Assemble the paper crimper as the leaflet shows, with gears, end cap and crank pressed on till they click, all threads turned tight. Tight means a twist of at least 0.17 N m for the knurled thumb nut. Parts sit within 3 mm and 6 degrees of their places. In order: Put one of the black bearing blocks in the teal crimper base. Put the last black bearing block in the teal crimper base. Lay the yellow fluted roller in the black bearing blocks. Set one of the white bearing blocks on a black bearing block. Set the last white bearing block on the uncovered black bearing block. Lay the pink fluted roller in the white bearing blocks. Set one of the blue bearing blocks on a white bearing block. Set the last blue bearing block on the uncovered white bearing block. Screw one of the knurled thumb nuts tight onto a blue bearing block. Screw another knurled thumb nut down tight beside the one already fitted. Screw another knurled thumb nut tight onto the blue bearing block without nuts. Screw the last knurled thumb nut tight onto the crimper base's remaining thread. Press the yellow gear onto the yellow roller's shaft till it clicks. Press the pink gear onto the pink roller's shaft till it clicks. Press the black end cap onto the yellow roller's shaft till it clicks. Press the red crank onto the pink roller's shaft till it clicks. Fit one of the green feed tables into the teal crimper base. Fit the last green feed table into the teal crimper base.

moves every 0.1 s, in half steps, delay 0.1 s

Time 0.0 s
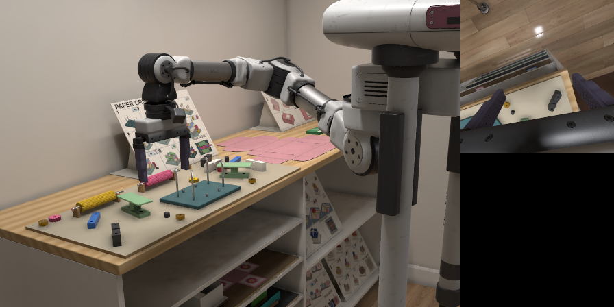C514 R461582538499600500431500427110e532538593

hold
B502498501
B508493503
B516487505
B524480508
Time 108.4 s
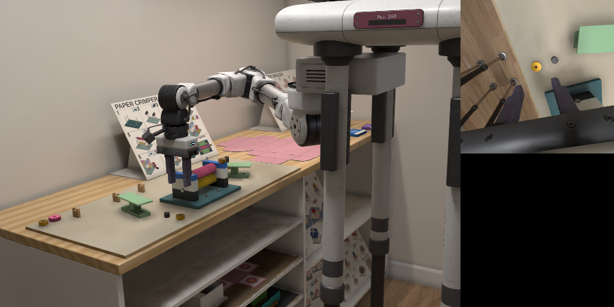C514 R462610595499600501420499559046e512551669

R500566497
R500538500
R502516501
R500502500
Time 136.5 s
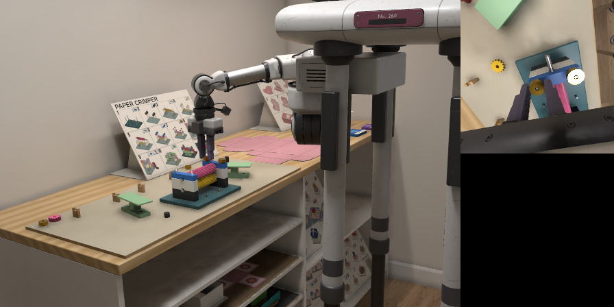C514 R478605663499600501566501425024e566535673

R502502501501538498500
R500500500
hold
hold
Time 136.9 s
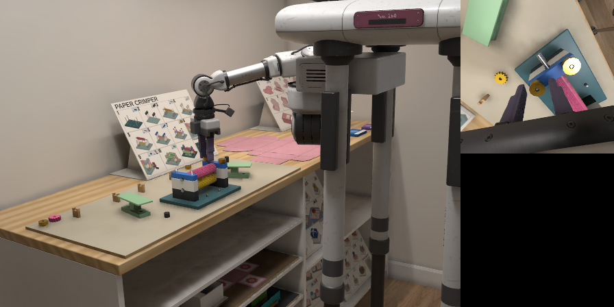C514 R478605664500600501552501415037e566533672

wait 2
R500500500500452500500
R500500500500404500500
R500500500499384502500e504546515
R500500500498382499500
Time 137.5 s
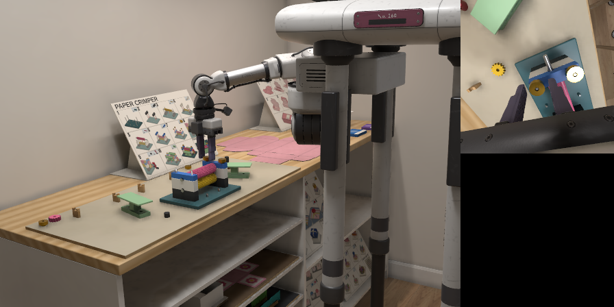C514 R478605664500600501584501446037e567539674

R499500502500382500500
R500500500500384500500
R500500500500384500500
R500500500500382500500
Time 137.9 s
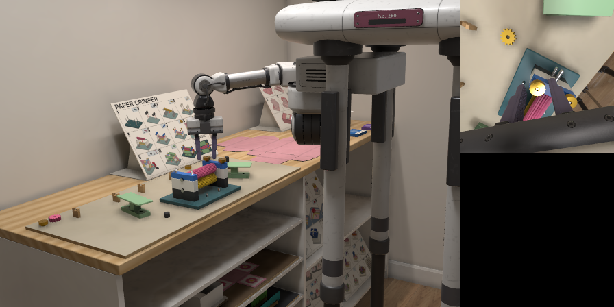C514 R478605664500600501592500540037e567546676

R500500500500382500500
R500500500500384500500
R500500500500384500500
R498500499498382499500e495532507
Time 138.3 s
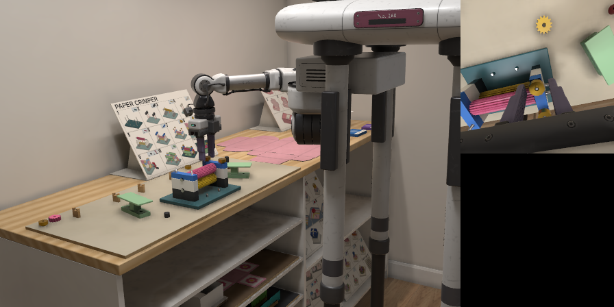C514 R478605664500600501529499596037e566551677

R500500500498382499500
R500500500500384500500
R500500500500384500500
R500500500500382500500
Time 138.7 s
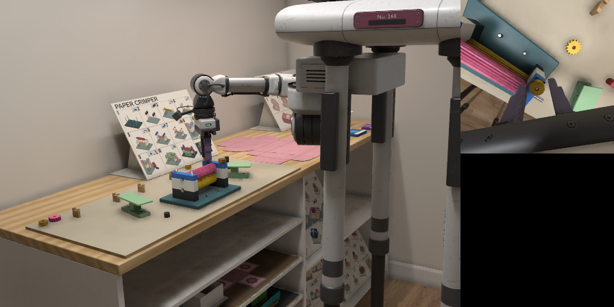C514 R478605664500600501455499589037e565557678

R499500502500382500500
R500500500500384500500
R500500500498384499500
R500500500498384499500e503490500
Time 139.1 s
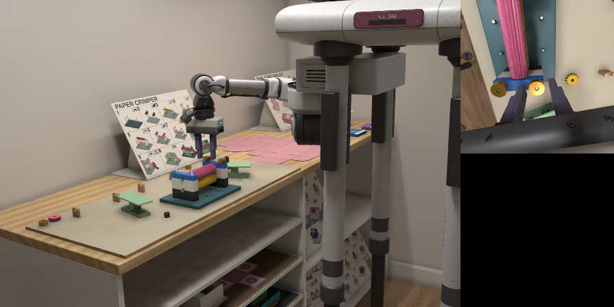C514 R478605664500600501403500523037e565560679

R500502500500382500500
R500500500500382500500
R500500500500384500500
R500500500500384500463
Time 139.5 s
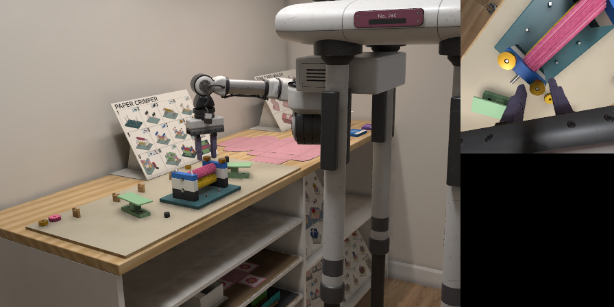C514 R478605664500600501427501432037e565561679

R500500500500382500500
R500500500498390499500
R500500500500432500500
R500500500501476498500
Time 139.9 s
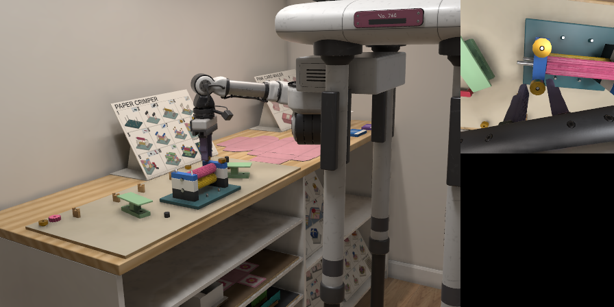C514 R478605664500600500487500401024e565563679

hold
R500500500500500500500
hold
hold
R500500500500546500500
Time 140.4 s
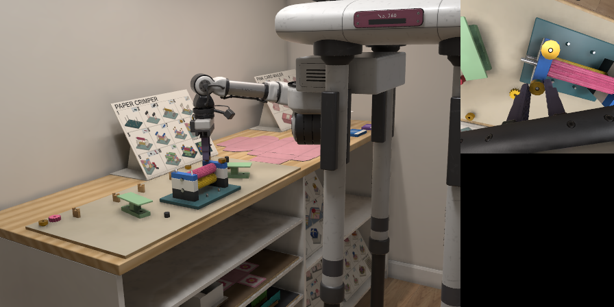C514 R478605664500600501492501400024e564563679

R500500500500592500500
R500500500502610501500
R500500500502610501500
R500500500500610500500
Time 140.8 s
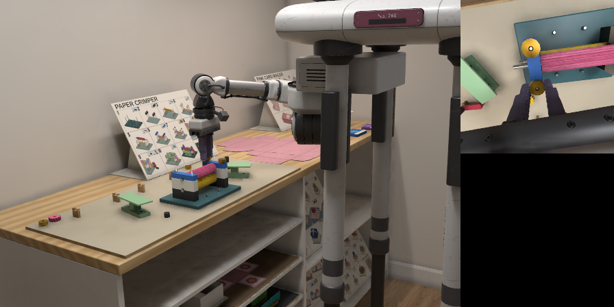C514 R478605664500600501427501432024e565560679

R500500500500610500500
R500500500501610498500
R500500500501610498500
R500500500500610500500
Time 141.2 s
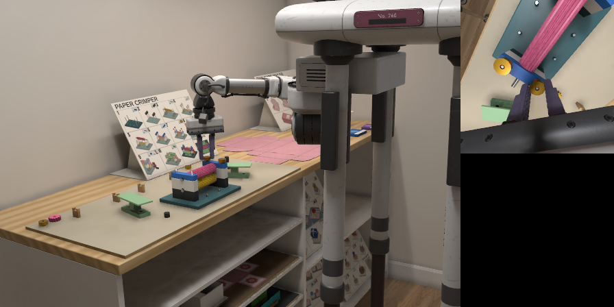C514 R478605664500600501400500496024e566556678

R500500500500612500500
R500500500500612500500
R500500500500610500500
R500500500501610498500
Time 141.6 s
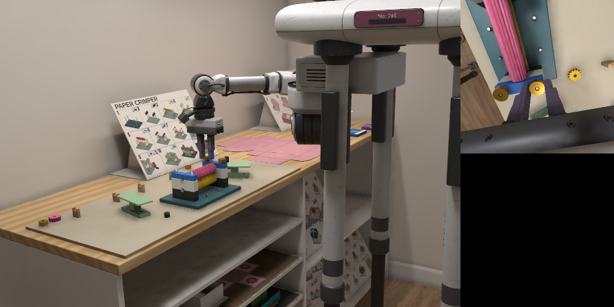C514 R478605664500600500430500571024e566551677

R500500500501606498500e502482497
R500500500500584500500
R500500500502560501500
R500500500502548501500
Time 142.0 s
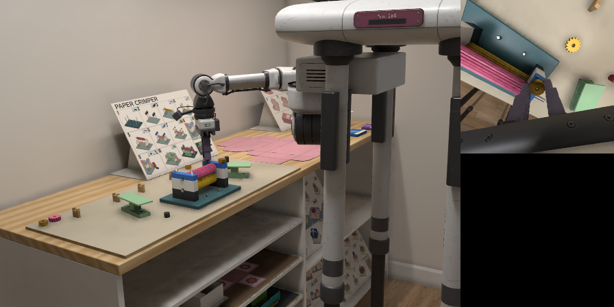C514 R478605664500600500491500600024e566547677

R500500500500546500500
R500500500500546500500
R500500500500546500500
R500500500500544500500
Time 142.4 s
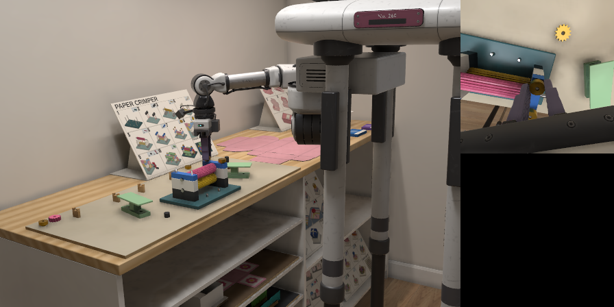C514 R478605664500600500525500597024e567545676

R500500500501544498500
R500500500501546498500
R500500500500546500500
R500500500502544501500
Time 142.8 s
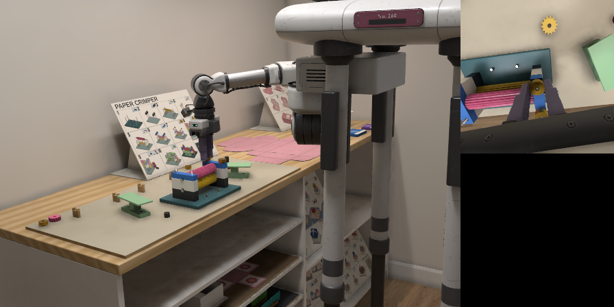C514 R478605663500600500556500583024e567542675

R500500500500544500500
R500500500500546500500
R500500500501546498500
R500500500501546498500
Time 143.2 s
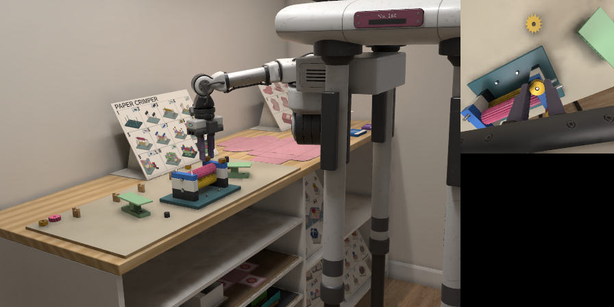C514 R478605663500600500582500557024e566539674

R499500502500544500500
R500500500500534500500
R500500500500522500500e503500500
R500500500500516500500e502510504
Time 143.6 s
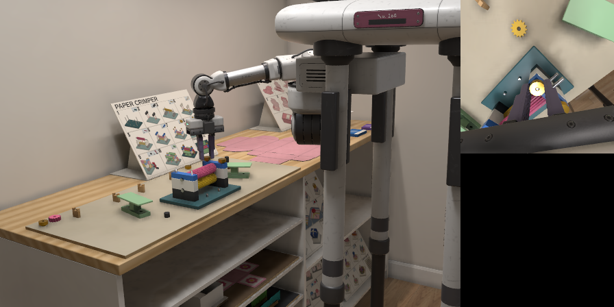C514 R478605664500600501593500535022e566537674

R500500500500516500500e501516506
R500500500500516500500e501518506
R500500500500516500500e501516506
R500500500500516500500
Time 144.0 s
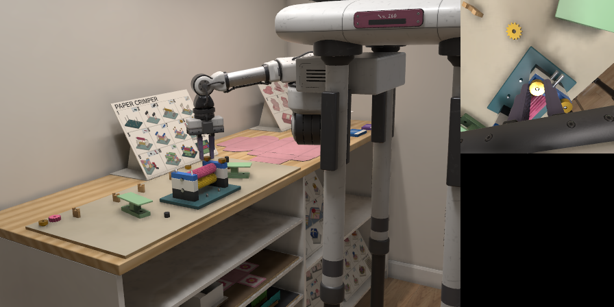C514 R478605664500600500597500524022e567540675

R500500500500516500500
R500500500500516500500
R500500500500516500500
R500500500500496500500
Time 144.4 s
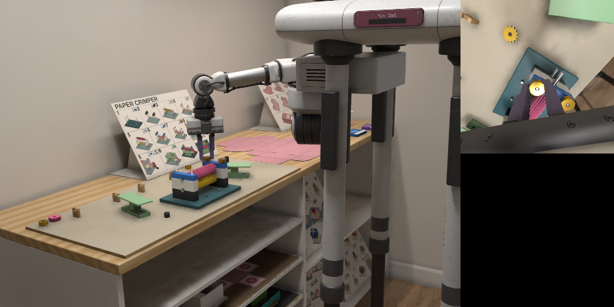C514 R478605664500600500599500515022e567540675

hold
hold
hold
hold
R500500500500516500500
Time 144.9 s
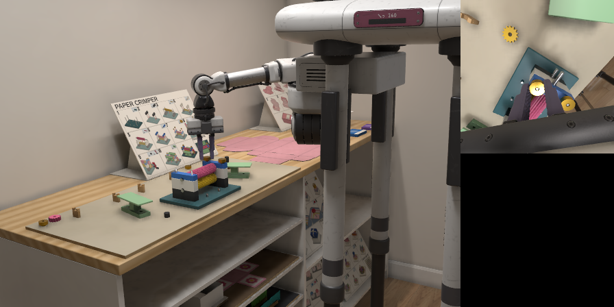C514 R478605664500600500599500517022e567540675

R500500500500536500500
R500500500500546500500
R500500500500484500500
hold
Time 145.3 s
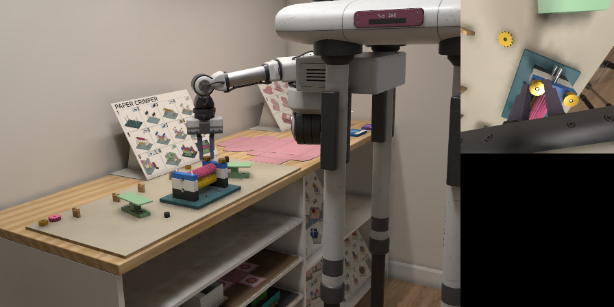C514 R478605664500600500600500505022e567539674

hold
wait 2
R500500500500498500516
hold
hold
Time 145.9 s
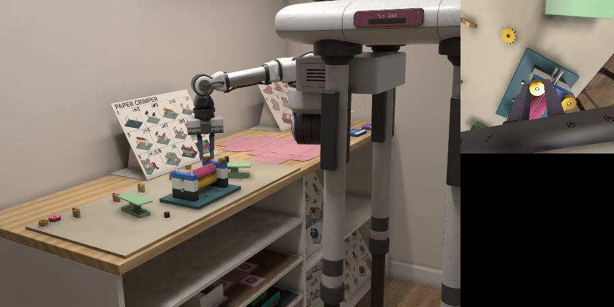C514 R478605664500600500599500512022e567539674

hold
hold
hold
R499486502500498500500
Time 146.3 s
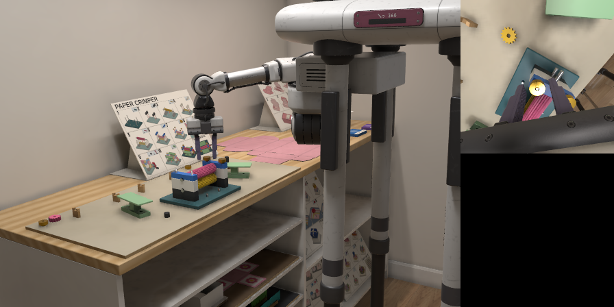C514 R478605664500600500599500513038e567539674

R499462504500496500500
R491460526500480500508
R480482559500454500500
R471508582500434500500
